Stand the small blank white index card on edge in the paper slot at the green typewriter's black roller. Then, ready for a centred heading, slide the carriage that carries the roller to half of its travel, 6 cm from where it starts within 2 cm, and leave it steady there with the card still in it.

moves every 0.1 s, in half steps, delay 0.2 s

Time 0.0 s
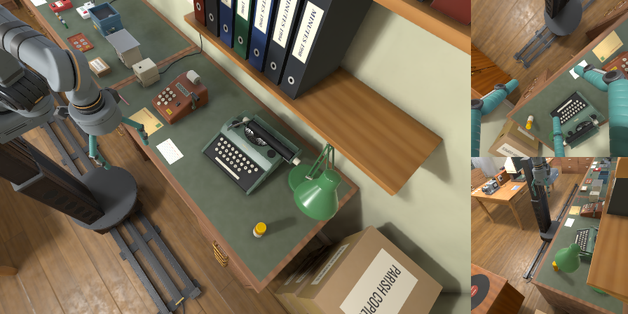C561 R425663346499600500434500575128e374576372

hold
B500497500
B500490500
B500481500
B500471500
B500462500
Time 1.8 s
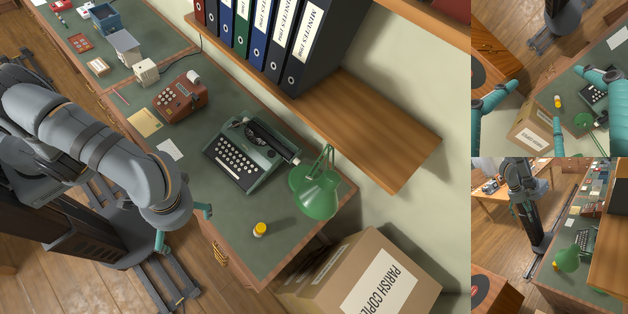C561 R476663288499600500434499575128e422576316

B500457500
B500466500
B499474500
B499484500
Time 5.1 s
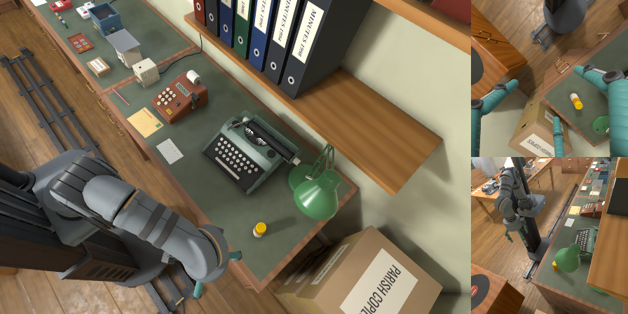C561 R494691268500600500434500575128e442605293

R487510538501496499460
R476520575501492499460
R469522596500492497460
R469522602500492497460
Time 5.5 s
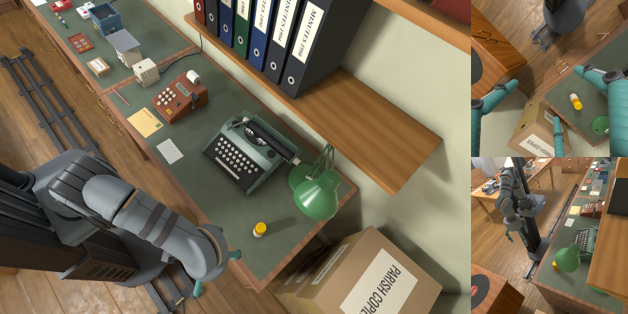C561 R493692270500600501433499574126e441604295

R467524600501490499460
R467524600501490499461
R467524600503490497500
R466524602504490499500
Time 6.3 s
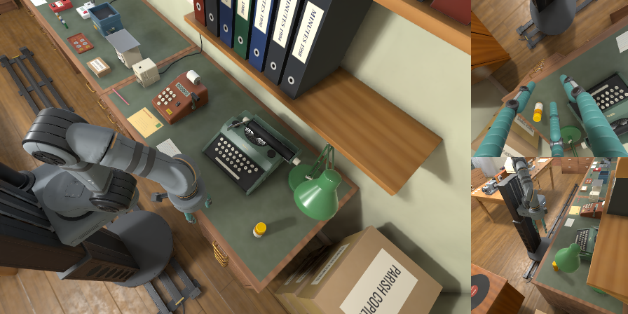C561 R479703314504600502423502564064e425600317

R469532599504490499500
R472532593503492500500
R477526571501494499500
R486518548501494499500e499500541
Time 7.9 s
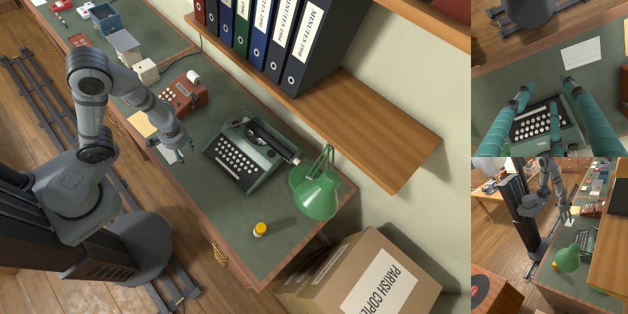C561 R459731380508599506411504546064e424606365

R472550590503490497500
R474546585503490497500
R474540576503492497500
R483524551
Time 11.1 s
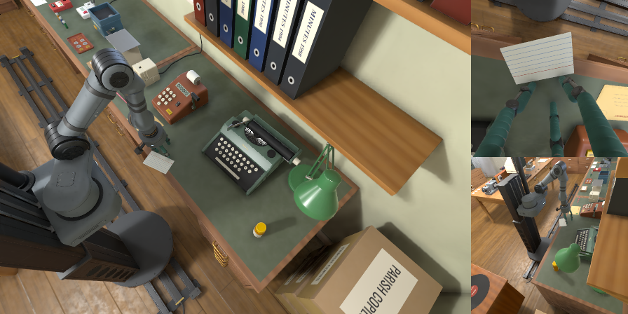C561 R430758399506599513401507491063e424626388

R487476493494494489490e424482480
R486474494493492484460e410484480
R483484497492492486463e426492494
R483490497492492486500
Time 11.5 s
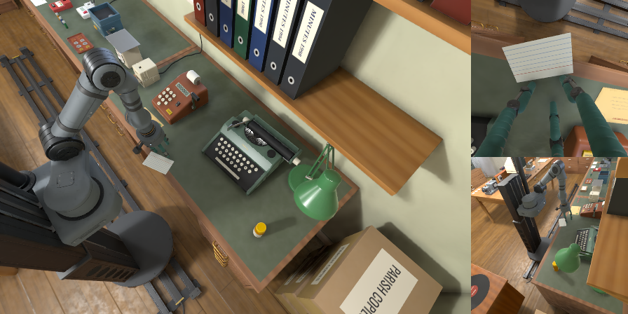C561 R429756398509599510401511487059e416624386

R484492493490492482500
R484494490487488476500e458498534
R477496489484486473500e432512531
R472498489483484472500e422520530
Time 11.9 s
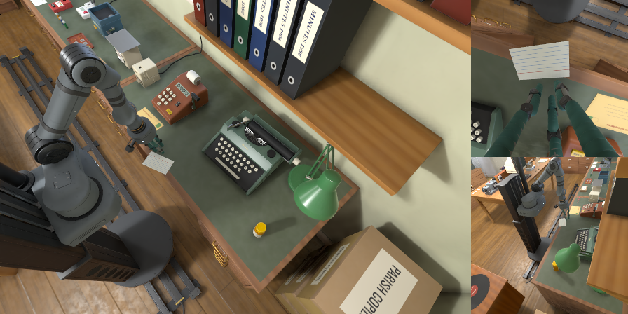C561 R426753397520598505404521480025e405622388

R472500489483484469500
R475502489483484469500
R475502489483486469500e417540530
R473502487483486469500
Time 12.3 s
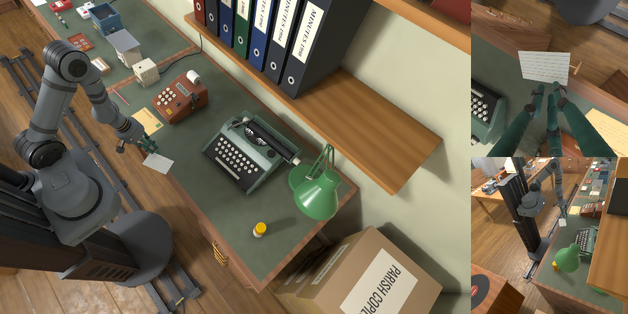C561 R420753394540592497414537465022e390626395

R472502486483484469500
R473504490484484470500e415558548
R475504489484484470500e412566556
R475504489483484469500e404572545
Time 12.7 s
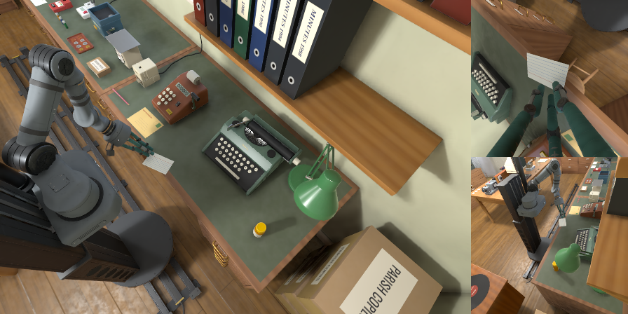C561 R415753392561579493429550450022e372635402

R476504487483484469500e402576524
R473504487484484470500e401574511
R475502486483486472500e402576507
R475504486483486472500e401580500
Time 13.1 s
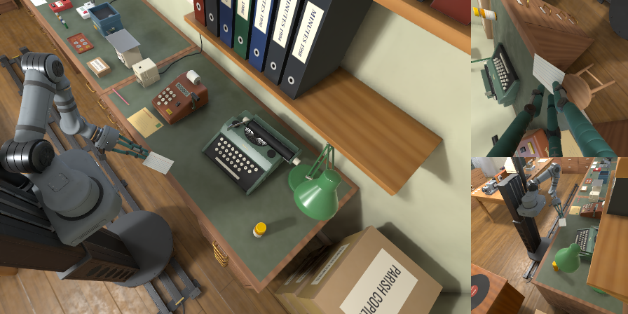C561 R410753389578562492448556436022e352651411

R476504487484484470500e402582487
R477504486484484470500
R477506486484484470500e412582466
R479510487484486470500e417588459
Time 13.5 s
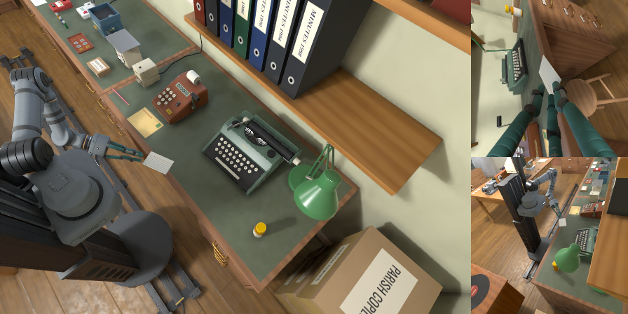C561 R404754387590543496470557424022e330668411

R482516490486488469500e434592450
R486528492490490467500
R493536493493492467500
R506534494497496475500
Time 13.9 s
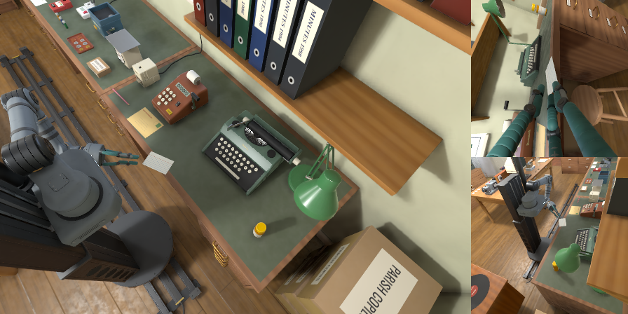C561 R400756384598520503492552415022e313687402

R514528500500500486500
R511518503500500494500
hold
hold
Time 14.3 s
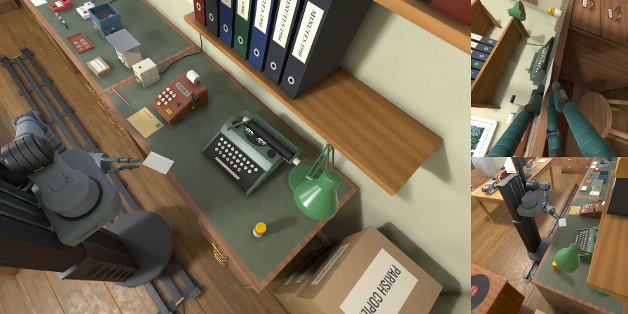C561 R400763383600501505504549413022e314706394

R499500499501500501500
R504500499
R521498499
R538496499
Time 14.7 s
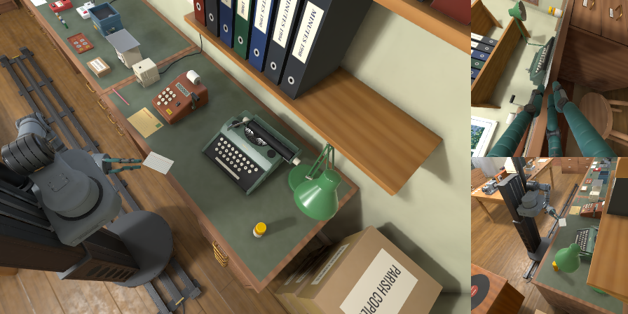C561 R401764383600500506505550413022e315708394

R545496500
R540498500501500499500
R521498499
hold
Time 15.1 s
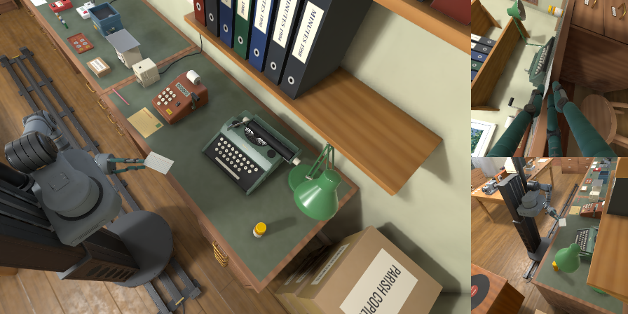C561 R408763383600500505505550413022e320708398

hold
R499500501499500499478
hold
hold
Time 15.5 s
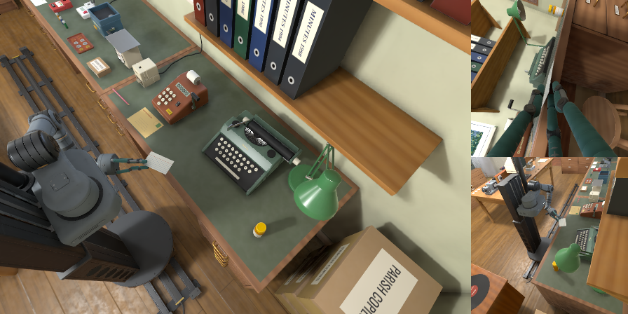C561 R410763383600499505505550414022e323709399

hold
hold
hold
hold
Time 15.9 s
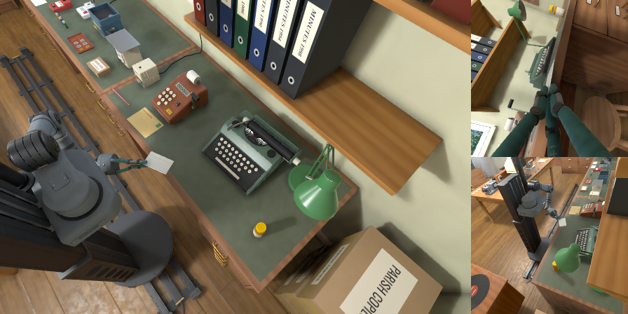C561 R410763383600499505505550413006e323710399

hold
hold
hold
R500496500
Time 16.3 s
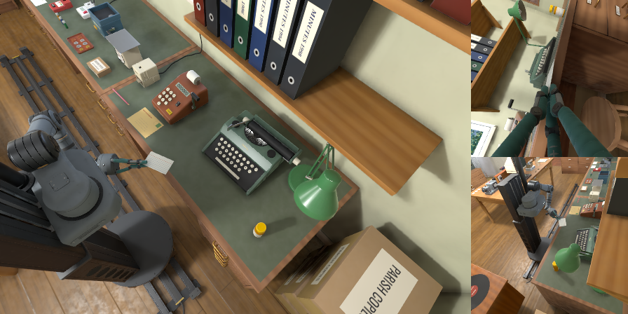C561 R410763383600499505505550413005e323710399

R501476501
R504458501
R504454501
R501462501
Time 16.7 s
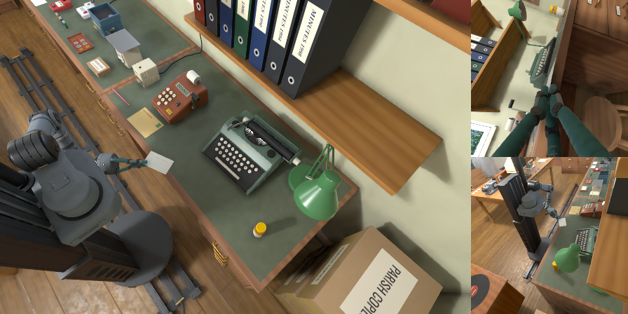C561 R410761383600499506505550413005e323708400

R501478501
hold
hold
hold
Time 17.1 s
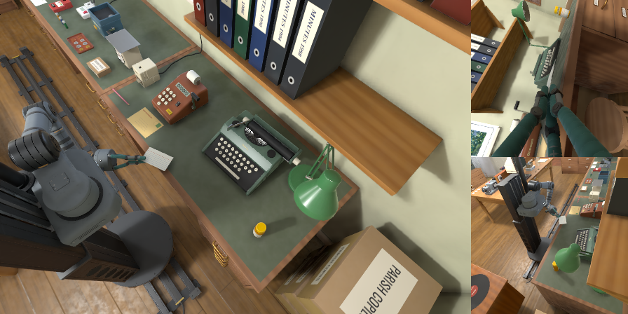C561 R411753383600499506505550413005e322701404

R524470507499508504500
R549438516496514510500
R562424523494518514500
R562420526494518511500
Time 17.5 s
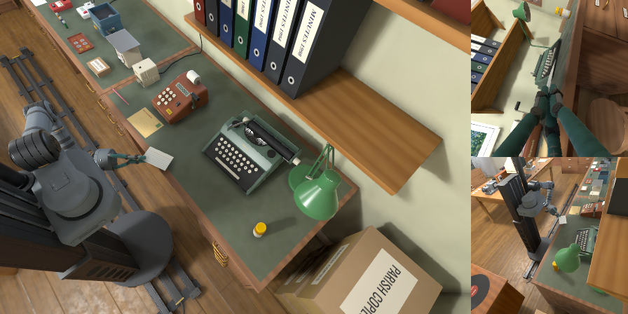C561 R413750384600500504503549413005e324699407

R561416530494516511500
R562416534493514513500
R562420537492512514500
R565422540493508516500
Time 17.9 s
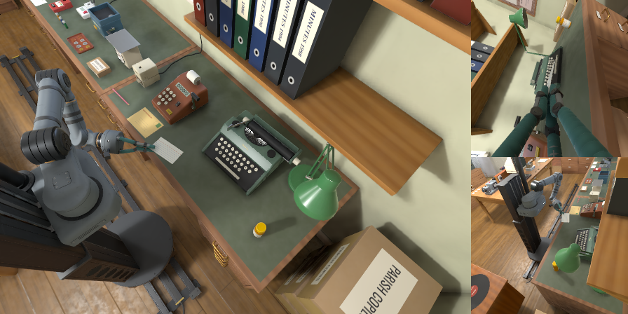C561 R426733389599512490485545412005e346672423

R566424541496506516500
R572428541497502517500
R579436540497498517500
R585444537499496518500
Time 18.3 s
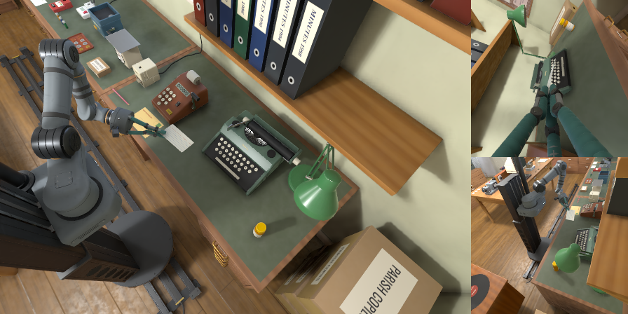C561 R440717397595525481472538412005e369640421

R593452531501492518500
R599462526504490518500
R603472516506488517500
R606480513508484517500
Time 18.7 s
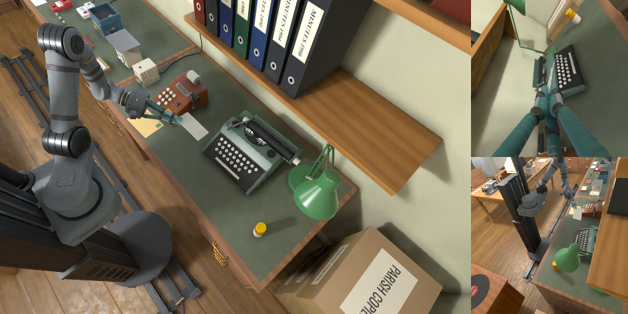C561 R458705404590539482468533411005e389618405

R607486509508480517500
R607490503508478517500
R606494502510474516500
R602498500510468518500
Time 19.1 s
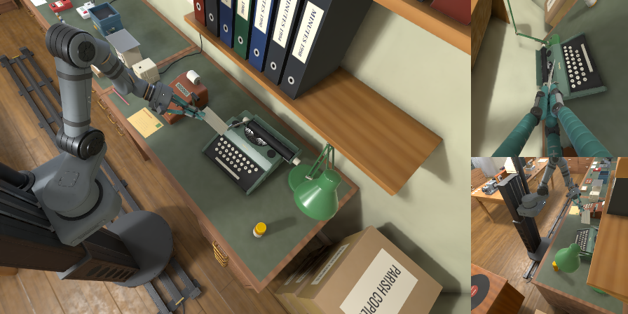C561 R481700407586551493473533410005e406609389

R586500496508466520500
R571502492507466518500
R554502492506466517500
R541500493501466518500e547496434
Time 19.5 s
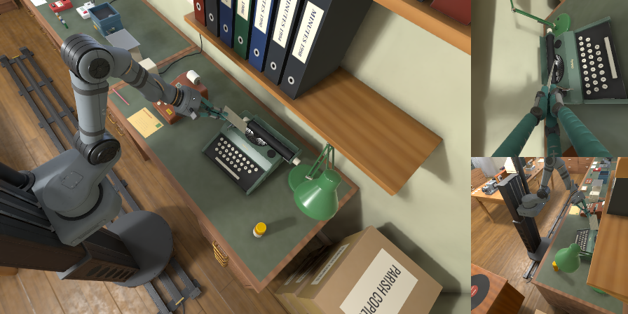C561 R503699406577562513487536408005e422605372

R530498490497470517500e535498445
R524492490494474514500e530498456
R524488490489480511500
R525486489483484508500
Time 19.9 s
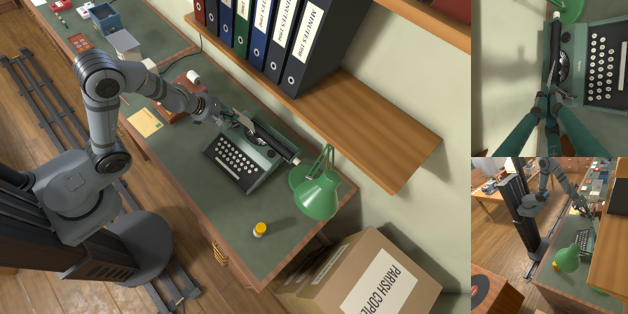C561 R513699404564571531505536407005e432604359

R528488489479492504500
R533488484476498499500e493514544
R537490483472506494500e494520551
R544492482467512490500
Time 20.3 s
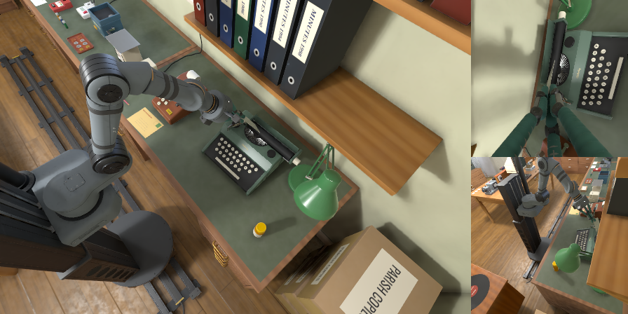C561 R519696401555578530514526405005e434605359

R542500486466516486500
R534506494467518484500
R524514499467516484500
R518522501467514484500
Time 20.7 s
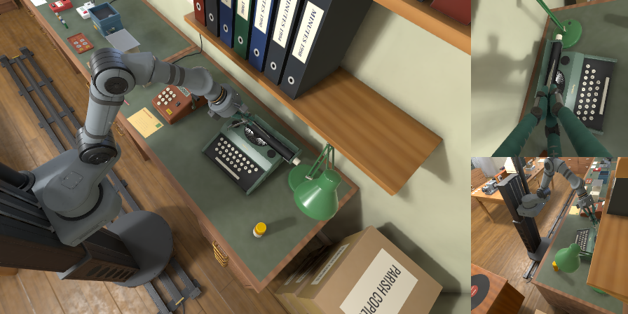C561 R527695398560580509509504401005e434611370

R516528507466512483500
R513530516466512483500
R511530523466510483500
R514530528466506483500
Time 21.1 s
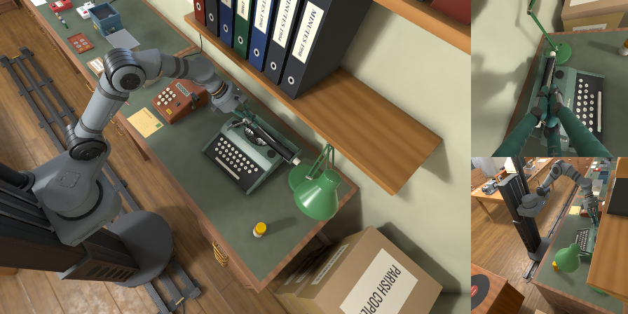C561 R532699397567572483498479402005e435621383

R521532535466504486500
R530534541466506489500
R538534538470506493500
R542530531476504499500
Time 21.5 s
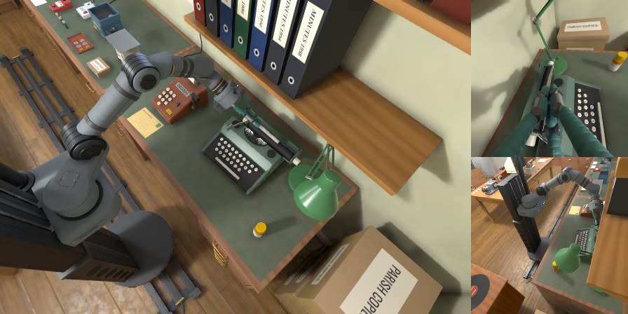C561 R536705402573557462489455411005e440638397

R531520517487500501500
hold
hold
R496498504500500500500
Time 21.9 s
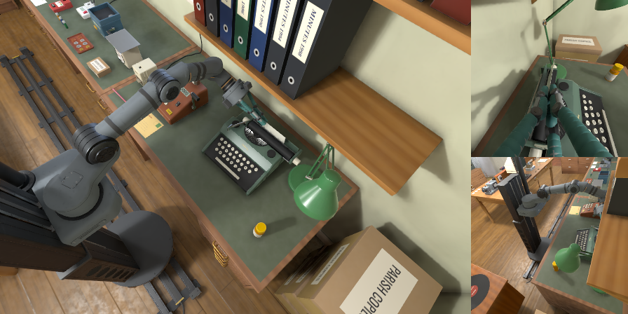C561 R544711408572548450485440422005e450659405

R501500501
hold
hold
R504504504503500503500
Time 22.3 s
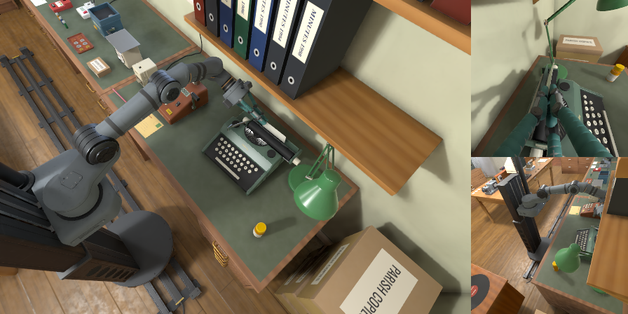C561 R544711409572548450485440422005e450660405

R511512511506500506500
R514520511507500507500
R511522508506498506500
R506522506504498504500
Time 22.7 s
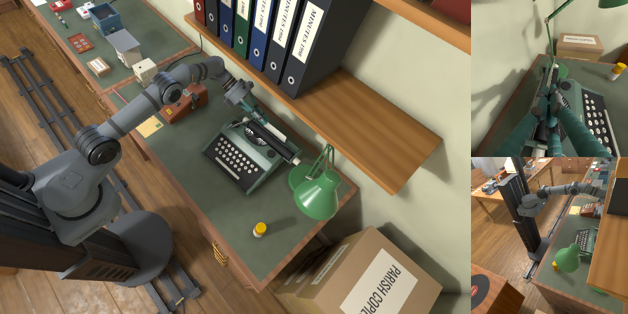C561 R545712409571550451486441420005e452662405

R504522504503498506500
R504522501503500506500
R506522500504500504500
R504520501503498503500
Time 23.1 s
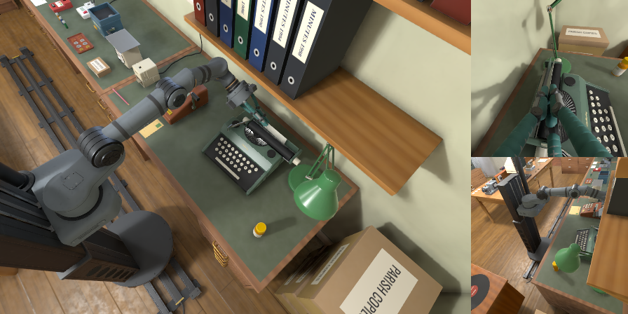C561 R547717411569554453489443418005e455666404

R501516501
R501510501
R501506501
R501504501501500501500
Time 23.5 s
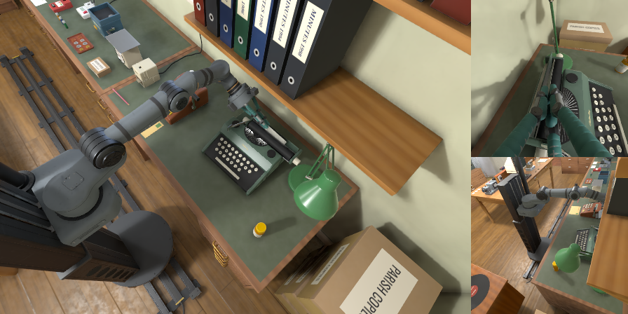C561 R548721411568557454491444417005e456669403

hold
R501502499501500501510
R500502500501500501508
R499498499
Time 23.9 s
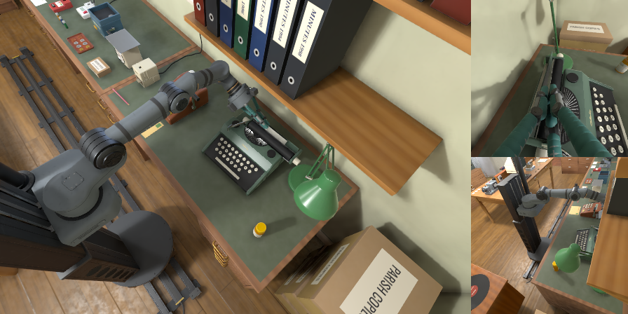C561 R548721411569556454491444418005e456670403

R500494497
R499494499
R487482504501500501500
R472464514504498504500e473444507
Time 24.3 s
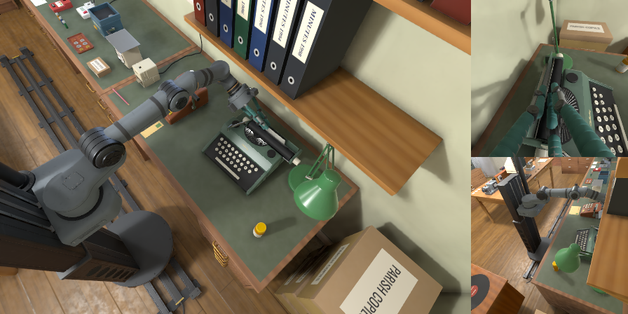C561 R548721411569557454491444417014e456668403

R459462513510492507500e458412500
R451478499517488511500
R446492489523486517500
R443500486525484520500
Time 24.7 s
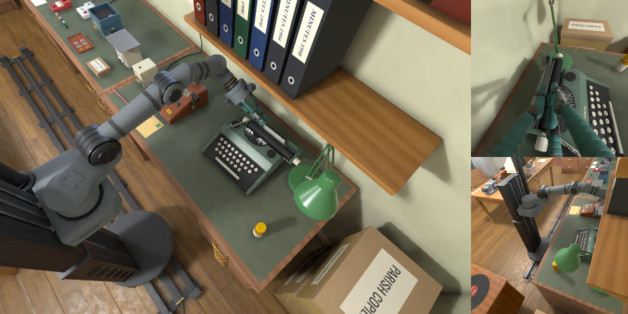C561 R543715413568560459495447415014e451656404

R443504486525484520500
R443504486525484523500
R446504486525484523500
R449504486525484520500
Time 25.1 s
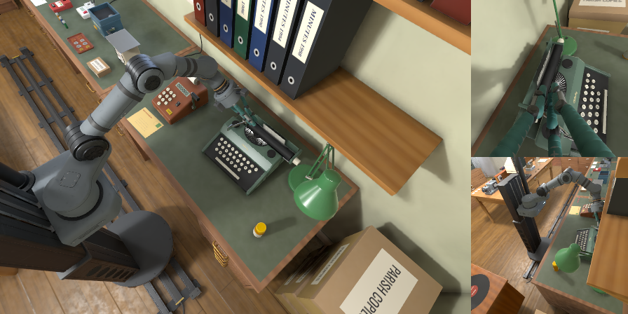C561 R531714410564574479511464407014e441634394

R460504489518488516500
R480502494508494508500
hold
hold
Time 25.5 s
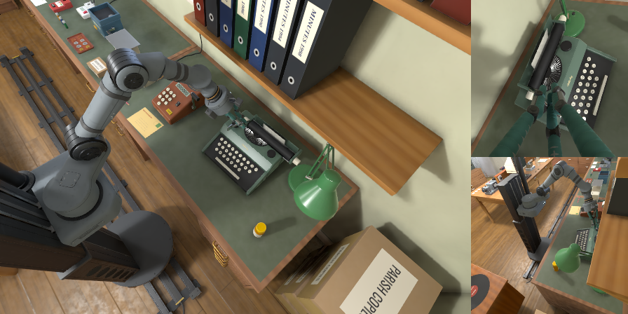C561 R520714408555584500524484404014e436621383

hold
R497528497
R494554497
R493562499
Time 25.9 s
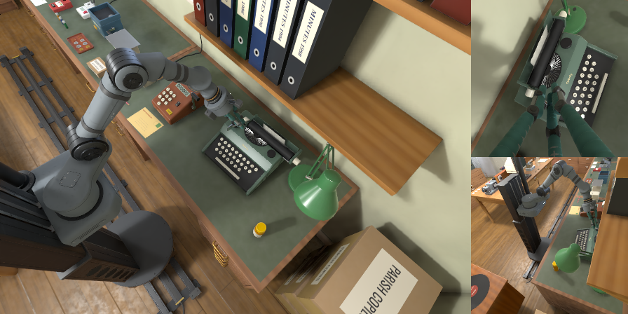C561 R519715408553585501525485404014e436621382

R492552500
R484532507
R479512518
R473502527
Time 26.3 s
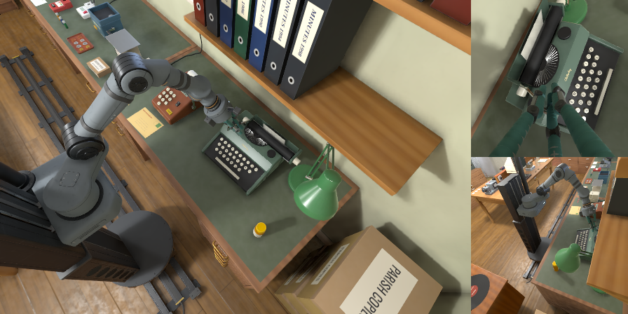C561 R518727407553585501526485405014e438627385

R465500538
R459500547
R458498548
R460498545e465508521
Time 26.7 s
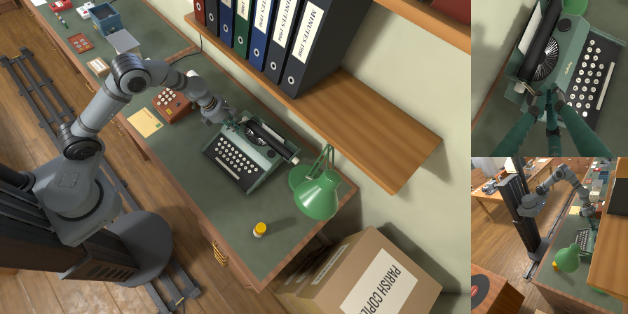C561 R514728410553585500525485404012e435628387

R463498542e469506520
R473500533
R486500520
R492500514
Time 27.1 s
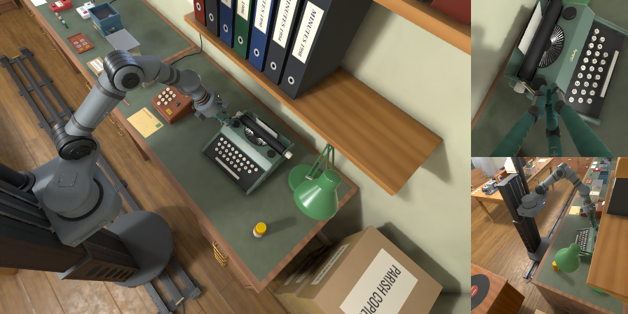C561 R507728417553585500525485404012e429629391

hold
R494498511
R503488500
R508476489
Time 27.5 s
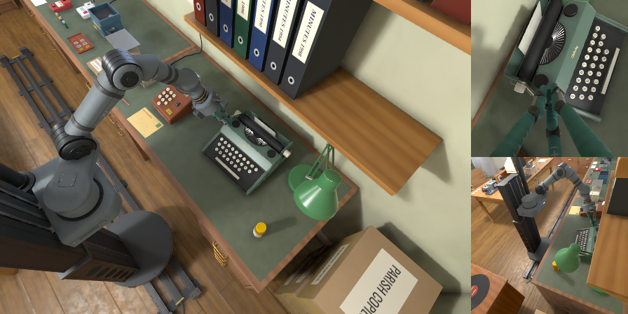C561 R506728418553585500525485404012e428629391

R500456475
R483438472501500501540
R469422475501500501540
R465420476500500500540
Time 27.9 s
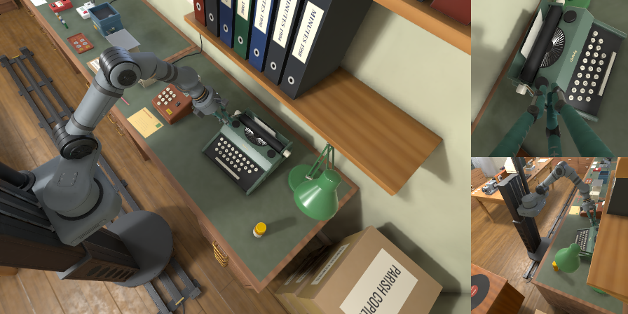C561 R506723416553585501526485405014e428624389

R469432477499500501540
R477448483499500501537
R489472492
hold
